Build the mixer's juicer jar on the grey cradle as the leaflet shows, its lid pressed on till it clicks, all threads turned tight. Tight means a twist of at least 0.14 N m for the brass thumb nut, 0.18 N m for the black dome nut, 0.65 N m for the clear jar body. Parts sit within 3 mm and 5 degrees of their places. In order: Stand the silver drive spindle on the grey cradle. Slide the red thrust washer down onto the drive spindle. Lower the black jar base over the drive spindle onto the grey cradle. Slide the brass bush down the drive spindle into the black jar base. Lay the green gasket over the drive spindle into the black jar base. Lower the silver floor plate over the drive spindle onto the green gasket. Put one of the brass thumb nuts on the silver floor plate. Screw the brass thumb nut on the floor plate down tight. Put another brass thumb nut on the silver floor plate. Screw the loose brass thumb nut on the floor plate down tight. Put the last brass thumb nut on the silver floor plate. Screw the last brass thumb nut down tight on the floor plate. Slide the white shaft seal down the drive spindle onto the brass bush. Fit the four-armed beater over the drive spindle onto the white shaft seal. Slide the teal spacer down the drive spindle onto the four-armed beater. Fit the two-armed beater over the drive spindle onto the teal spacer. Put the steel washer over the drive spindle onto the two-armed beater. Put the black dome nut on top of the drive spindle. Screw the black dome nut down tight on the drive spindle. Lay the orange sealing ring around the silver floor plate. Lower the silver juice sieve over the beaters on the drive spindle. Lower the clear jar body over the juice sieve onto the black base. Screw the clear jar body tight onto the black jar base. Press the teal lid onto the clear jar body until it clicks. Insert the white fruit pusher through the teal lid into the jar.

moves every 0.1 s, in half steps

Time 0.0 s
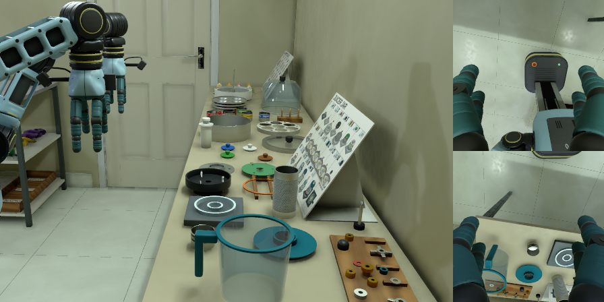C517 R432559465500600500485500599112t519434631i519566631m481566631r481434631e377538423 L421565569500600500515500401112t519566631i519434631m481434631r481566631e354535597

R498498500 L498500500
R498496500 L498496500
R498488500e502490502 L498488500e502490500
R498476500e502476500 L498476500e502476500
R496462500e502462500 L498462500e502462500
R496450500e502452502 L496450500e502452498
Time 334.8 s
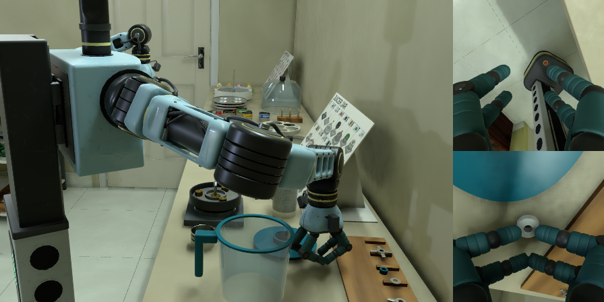C517 R550624454503600491594500533012t518486608i519514608m481506608r481494608e507548398 L432574613500600500584500446042t518529631i519471631m481471631r481529631e362549607

R500482500i500495498
Ri500495497
Rt500504498m500494497r500506497
hold
Ri500494497
hold
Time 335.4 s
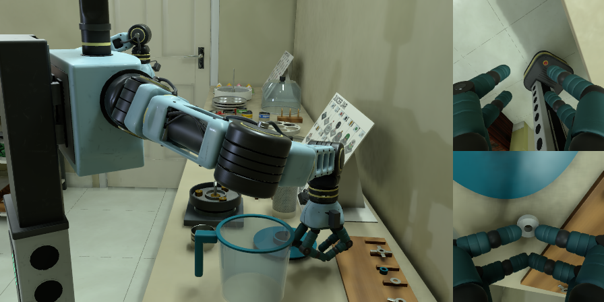C517 R550622454503599490594500533012t519486608i519514608m481506609r481494609e507548398 L433574613500600500584500446042t518529631i519471631m481471631r481529631e362549607

R498490500
R498474500
R496450501
R493426505500498500500
R484412517500492500500
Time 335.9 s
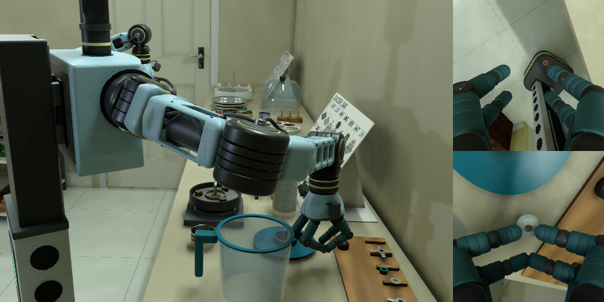C517 R550615455503600491594500533012t519486608i519514609m481506609r481494609e506546397 L433574613500600500584500446042t518529631i519471631m481471631r481529631e362549607

R470408535500482500500
R453420555500472500500
R437438576498464500500
R423460592498456500500e540504535
R417476603500452500500i500493495
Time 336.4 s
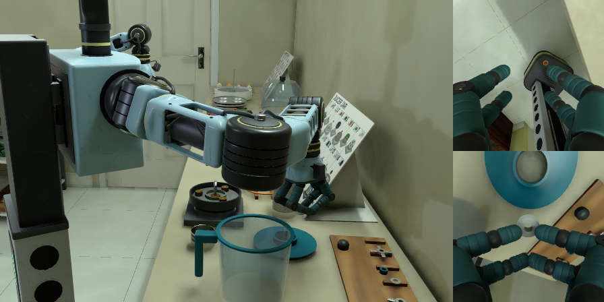C517 R540601466506599491586499550011t519486608i519514609m481506609r481494609e509545400 L432574613500600500584500446042t518529631i519471631m481471631r481529631e362549607

R412488606500450500500
R412492606500448500500
R410494606500448500500
R410494607500448500500
R411494608502448500500
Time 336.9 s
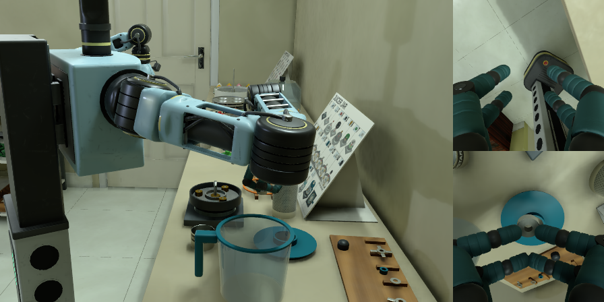C517 R523599488509599493563499578011t519486609i519514609m481506609r481494609e521549415 L432574613500600500584500446042t518529631i519471631m481471631r481529631e362549607

R411494608502448500500e548516619
R412494604502450500500e541508625
R415494600502452500500
R421496592502456500500
R432498580502462500500
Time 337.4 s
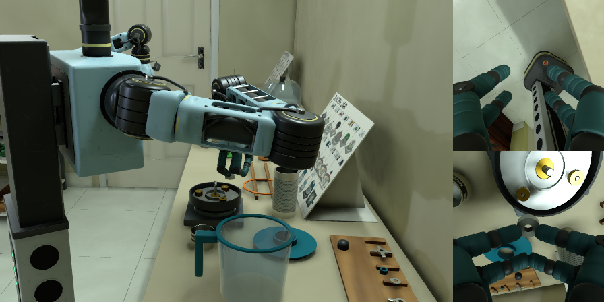C517 R506598509511599497533499594011t519486609i519514608m481506609r481494609e529551441 L432574613500600500584500446042t518529631i519471631m481471631r481529631e362549607

R448506561502470500500e506486577
R467516538502480500500e502486547
R481522521502488500500e501490525
R490524508
R496518501
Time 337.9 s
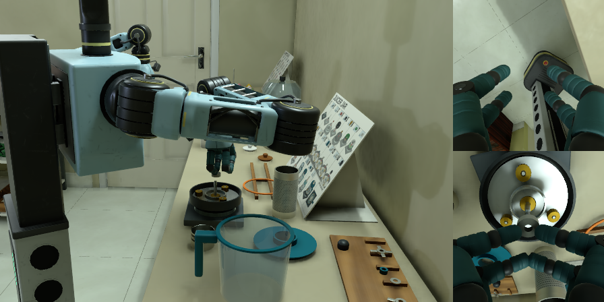C517 R499601518512599499519499598011t519486609i519514608m481506609r481494609e529550452 L432574613500600500584500446042t518529631i519471631m481471631r481529631e362549607

hold
hold
hold
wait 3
R501500496
R501500494
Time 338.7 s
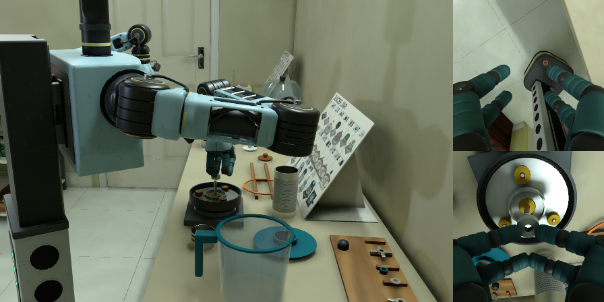C517 R499602518512599499519499598011t519486609i519514608m481506609r481494609e529550452 L432574613500600500584500446042t518529631i519471631m481471631r481529631e362549607

hold
hold
hold
Rt500503499i500493495
hold
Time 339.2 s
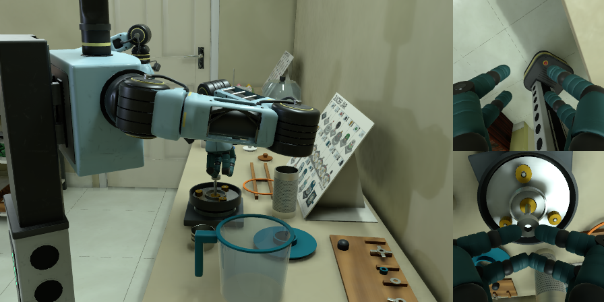C517 R499602518512599499519499598011t519486609i519513608m481506609r481494609e529550451 L432574613500600500584500446042t518529631i519471631m481471631r481529631e362549607

R498502498
R498506498502500498500
R498512498
R498514498
R500512498502500500500
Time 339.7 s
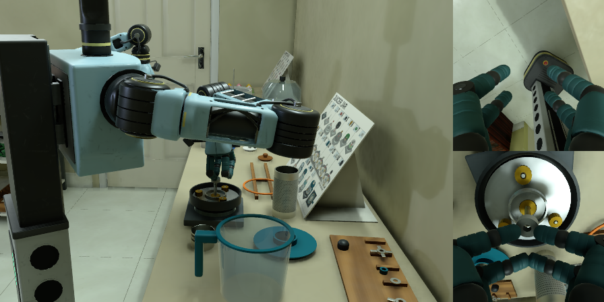C517 R499604518512599500519498598011t519485610i519513607m481506609r481494609e529551451 L432574613500600500584500446042t518529631i519471631m481471631r481529631e362549607

R500508498
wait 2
Rt500505497
hold
R498500498
R498512498
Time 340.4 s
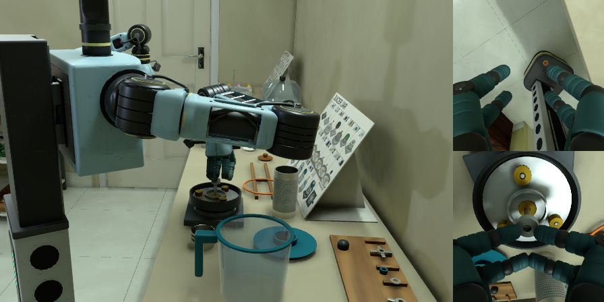C517 R499605518512599500519497598011t519485610i519513607m481506609r481494609e529552451 L432574613500600500584500446042t518529631i519471631m481471631r481529631e362549607

R498526498
R498536498
R500540498
R501542496t500504498i500495498
R500532498t500503498i500496499m500495497r500505497
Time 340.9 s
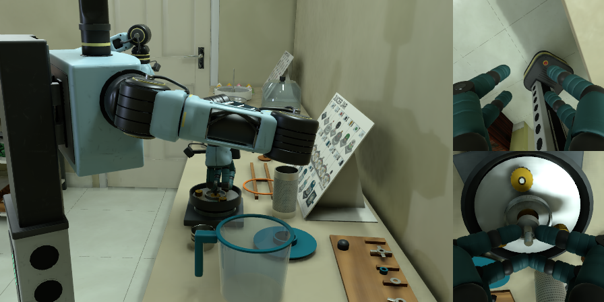C517 R499612518511599500519498598012t519486609i519513608m481506609r481494609e529555450 L432574613500600500584500446042t518529631i519471631m481471631r481529631e362549607

Rt500501499i500499499m500498499r500502499
Rt500499499i500501499m500501500r500499500
R498502498t500496500i500503499m500503500r500497500
Rt500494500i500506500m500505500r500495500
R500500498i500507501m500513500r500487500
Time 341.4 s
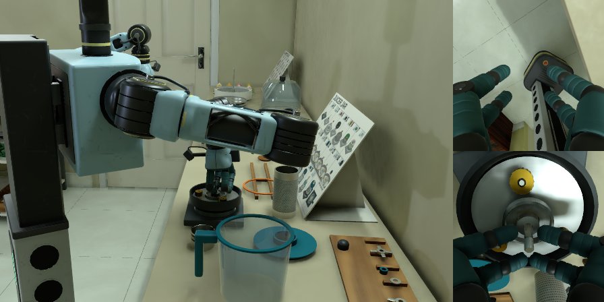C517 R499613518512599500519497598020t519481609i519517607m481509609r481490609e529555450 L432574613500600500584500446042t518529631i519471631m481471631r481529631e362549607

Ri500504501
Ri500502501
hold
hold
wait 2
R498482498
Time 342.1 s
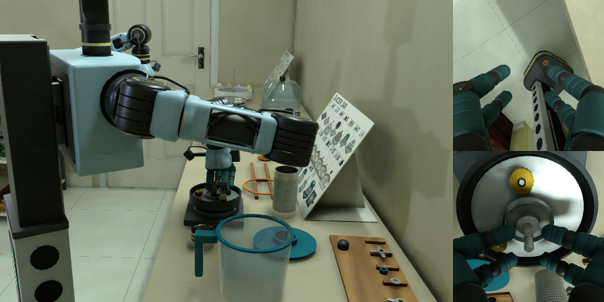C517 R499613518512599500519497598024t519480609i519520609m481520610r481480610e529555450 L432574613500600500584500446042t518529631i519471631m481471631r481529631e362549607

R498462498
R498438498
R501426496500502500500m500499499r500501499
R508434493500510500500t500502499i500497499m500496498r500504498
R515452489500520502500t500500501i500500501m500499499r500501499
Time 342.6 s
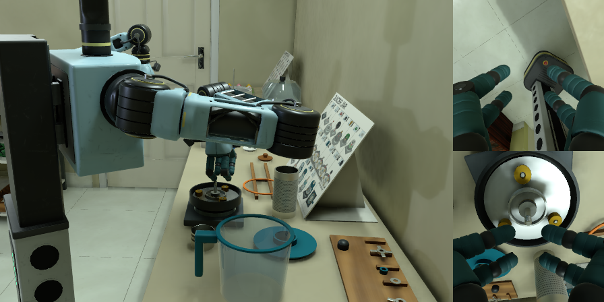C517 R499602518512599501520497598024t519480609i519520608m481519609r481481609e529551450 L432574613500600500584500446042t518529631i519471631m481471631r481529631e362549607

R528474482500536502500t500501500i500498499m500497499r500503499
R542490474501554504500t500499501i500501501m500500501r500499501
R557500465501572504500t500501500i500499500m500501501r500500501
R568504459503586505500m500501501
R573506454503596505500
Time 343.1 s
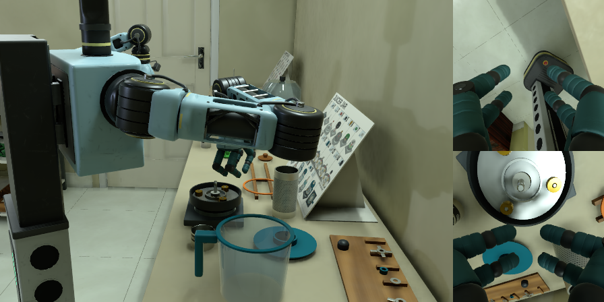C517 R508599513508600497556498583022t519481609i519519609m481518609r481482609e529550442 L432574613500600500584500446042t518529631i519471631m481471631r481529631e362549607

R577506453505600505500
R578506451505602503500
R580506452505602503500
R578508451506602501500
R580508452506602501500
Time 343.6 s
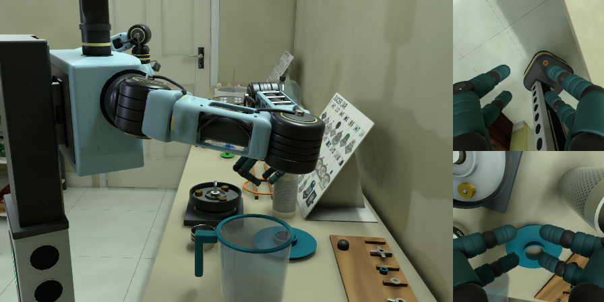C517 R522601505503600497594498533021t519481609i519518609m481518609r481482609e526550429 L432574613500600500584499446042t518529631i519471631m481471631r481529631e362549607

R578506451506602499500
R578506451506602499500
R578506451507602497500
R578506451507602497500
R578508451505602495500
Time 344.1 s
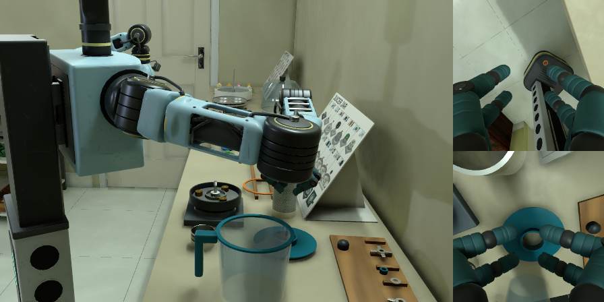C517 R539602495501600500592499462021t519481609i519518609m481518609r481482609e523550419 L432574613500600500584500446042t518529631i519471631m481471631r481529631e362549607

R577506453505602495500
R577506453506602493500
R578506451506602493500
R576506453504602493500e494494489
R576506453502602492500e499492496
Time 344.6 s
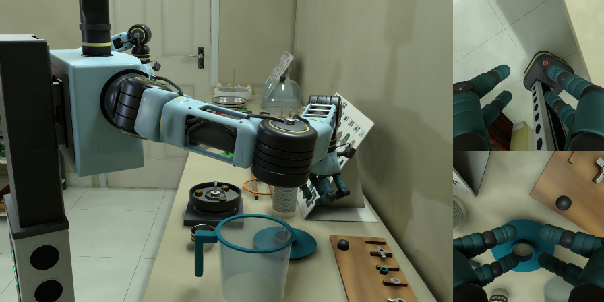C517 R555604486505600502544499410021t519481609i519518609m481518609r481482609e520550415 L432574613500600500584500446042t518529631i519471631m481471631r481529631e362549607

R577506453502602492500
R577506453500602492500
R577506455500602492500
R575506457498600491500
R570510458498594491500
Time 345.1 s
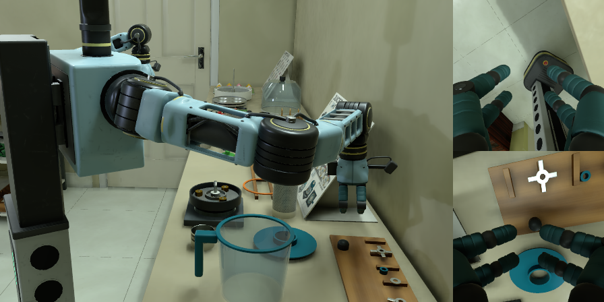C517 R572606476509600496467499406021t519481609i519518609m481518609r481482609e521550417 L433574613500600500584500446042t518529631i519471631m481471631r481529631e362549607

R563514462498584491500
R551530470497568493500
R540546478497552495500
R523556487498534498500
R512554492498518498500
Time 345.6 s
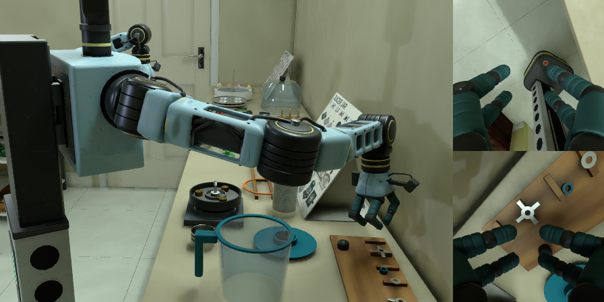C517 R583612470509599490427500431021t519481609i519518609m481518609r481482609e523552422 L433574613500600500584500446042t518529631i519471631m481471631r481529631e362549607

R503542497
R498530498
R498518500
hold
hold
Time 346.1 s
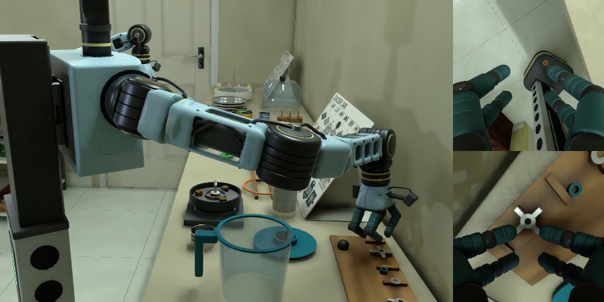C517 R584619469509599490425500434021t519481609i519518609m481518609r481482609e523554423 L432574613500600500584500446042t518529631i519471631m481471631r481529631e362549607

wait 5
R498498500
hold
hold
R498512500500504500500
R498524500500506500500
R498534500500506500500
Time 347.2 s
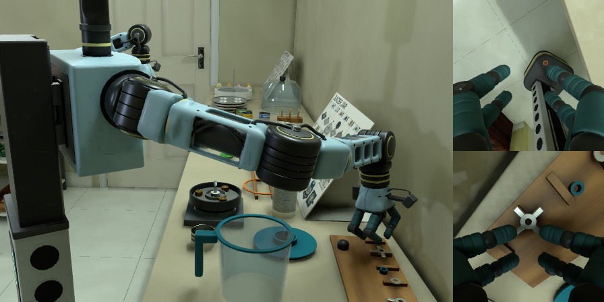C517 R584620470509599489424500435021t519481609i519518609m481518609r481482609e523555423 L432574613500600500584500446042t518529631i519471631m481471631r481529631e362549607

R498534500
R498528500
R498520500500502498500
R498512500
hold
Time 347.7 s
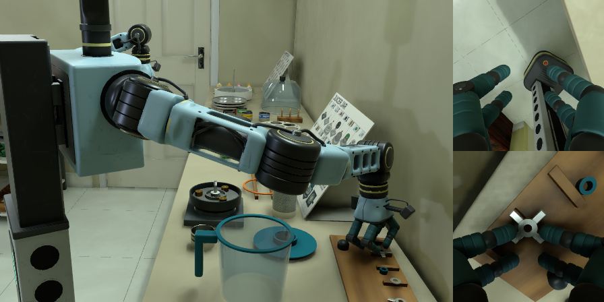C517 R584626470509599489423500436021t519481609i519518609m481518609r481482609e523557424 L432574613500600500584500446042t518529631i519471631m481471631r481529631e362549607

hold
hold
Rt500505500i500495500m500495500r500505500
hold
Rt500505500m500495500r500505500
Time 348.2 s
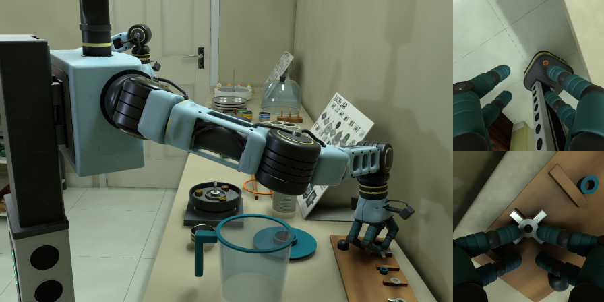C517 R584626470509599489423500436013t519485609i519515609m481515609r481485609e523557424 L432574613500600500584500446042t518529631i519471631m481471631r481529631e362549607

Rt500505500i500495500m500495500r500505500
Rt500499500i500500501m500495500r500505500
Rt500499500m500495500r500505500
Rm500495500r500505500
Ri500501500m500495500r500505500
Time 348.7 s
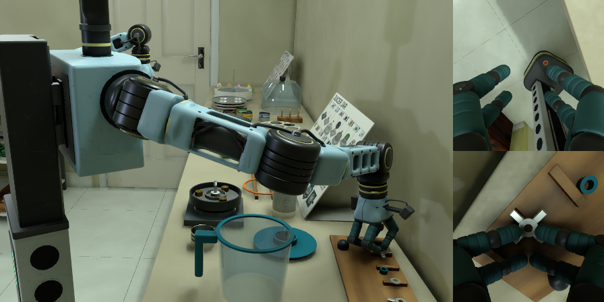C517 R584626470509599489423500436012t519486609i519514609m481508609r481492609e523557424 L432574613500600500584500446042t518529631i519471631m481471631r481529631e362549607

Rt500501499i500499499m500499499r500501499
Rt500503499i500496498m500498498r500502498
Rt500503498m500498497r500502497
Ri500495498
hold
R498498500m500498499r500502499
R498496500t500503499
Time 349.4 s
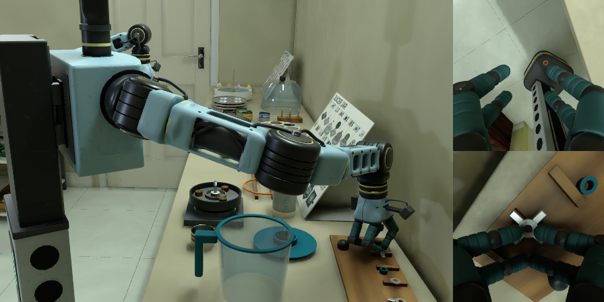C517 R584626470509599489423500436010t519487608i519513609m481506608r481493608e523557424 L432574613500600500584500446042t518529631i519471631m481471631r481529631e362549607

R498490498i500495497m500497498r500503498
R498482498
R498476498t500502499i500497498m500499499r500501499
R498472500
R498472500
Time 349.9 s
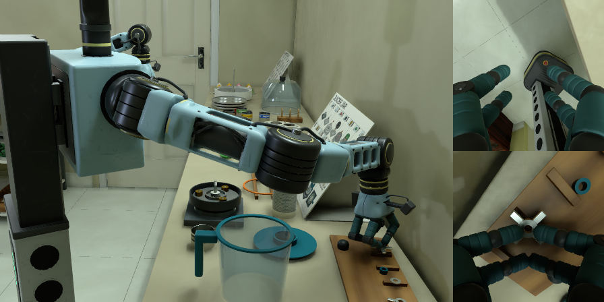C517 R584623470510599489423501436009t519487609i519513609m481507608r481493608e523556423 L432574613500600500584500446042t518529631i519471631m481471631r481529631e362549607

R498476500
hold
R498492498
hold
hold
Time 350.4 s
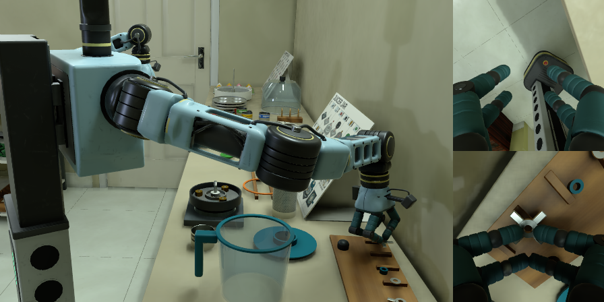C517 R584620470509599489423500436009t519487609i519513609m481507608r481493608e523555423 L433574613500600500584500446042t518529631i519471631m481471631r481529631e362549607

hold
R498480500
R496458501
R486432507
R472418515500502500500
R449418530500506500500m500498499r500502499
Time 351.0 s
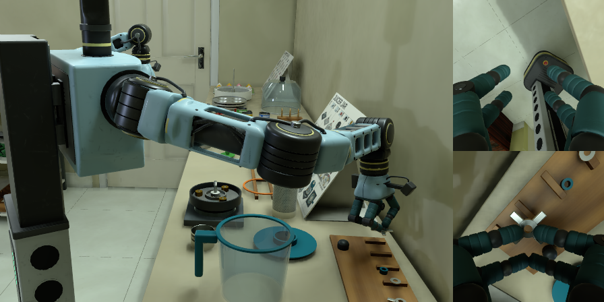C517 R582611471510599489423501436009t519487609i519513609m481507608r481493608e523552421 L433574613500600500584500446042t518529631i519471631m481471631r481529631e362549607

R423432543500508500500i500496498
R400454556500512502500t500503498m500497498r500503498
R384474565502512502500i500495497
R376486572502514502500i500494496m500496497r500504497e504498509
R372492573502514502500t500504498
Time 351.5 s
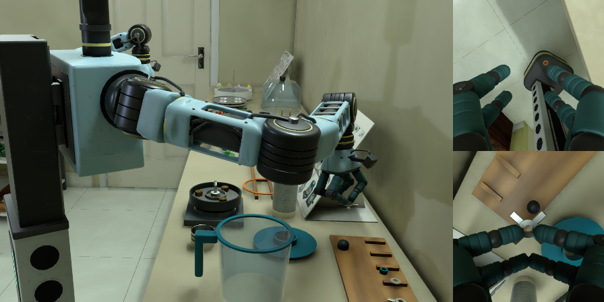C517 R563602482510599489418502442009t519487609i519513609m481506608r481494608e523551420 L432574613500600500584500446042t518529631i519471631m481471631r481529631e362549607

R370494572500514502500m500496497r500504497
R370496574502514502500r500505497
R370496574502514500500t500504497
R370496574502514500500
R370496574502514502500
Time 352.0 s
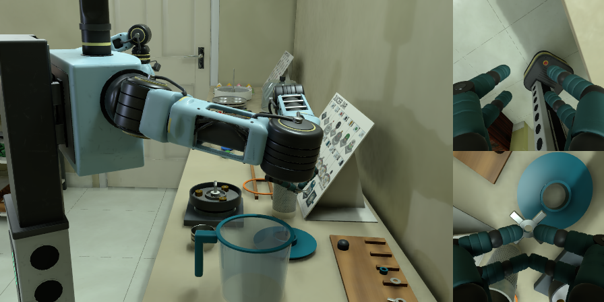C517 R538601497509599489413502451009t519487609i519513609m481506607r481494607e525552427 L432574613500600500584500446042t518529631i519471631m481471631r481529631e362549607

R370496574502514502500e521498582
R368496574502514502500e522482591
R368496572500514500500e519470600
R370494570500514500500e513466611
R375496567500514500500e507472610
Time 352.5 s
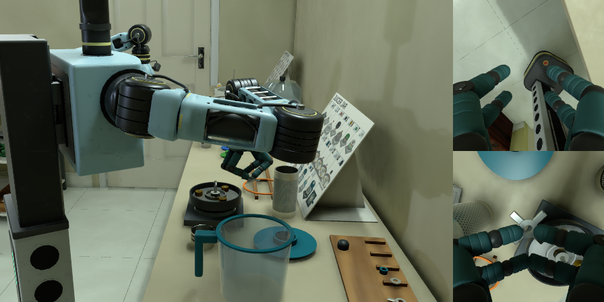C517 R512600512508599488409503459009t519487609i519513609m481506607r481494607e529550446 L432574613500600500584500446042t518529631i519471631m481471631r481529631e362549607

R389496560502512502500
R405500551502510502500
R431510536502508502500
R454520525
R475524511
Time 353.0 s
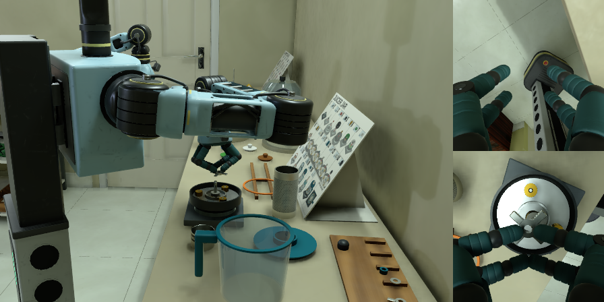C517 R494601522507599488406503466009t519487609i519513609m481506607r481494607e528549463 L432574613500600500584500446042t518529631i519471631m481471631r481529631e362549607

R489522504502502500500t500503499i500495497m500497499r500502499
R494516499t500502500i500497498m500499500r500501500
hold
Rt500502499
hold
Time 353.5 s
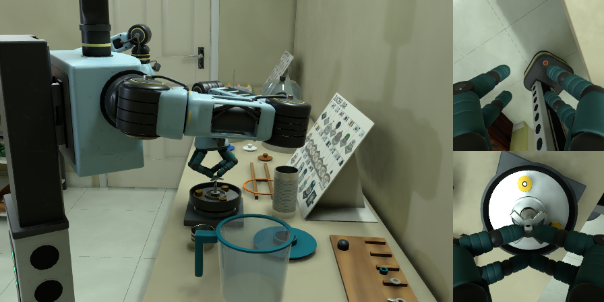C517 R493604523507599488406503467009t519487610i519513609m481507608r481494608e528550464 L432574613500600500584500446042t518529631i519471631m481471631r481529631e362549607

hold
R500502498498500500500
R500504498496500499500
R500508498
R498510498497500497500
R498512498
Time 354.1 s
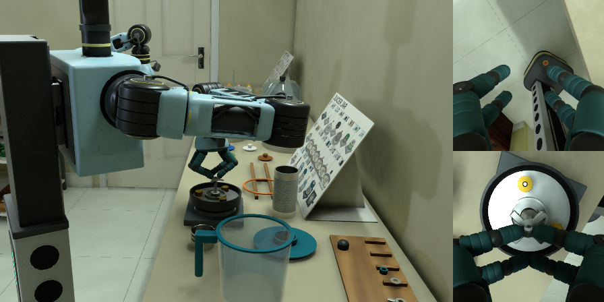C517 R493605523507599487406502467009t519487610i519513609m481507608r481494608e528551465 L432574613500600500584500446042t518529631i519471631m481471631r481529631e362549607

R498512498
R498508498500500500500
hold
hold
hold
R499510496
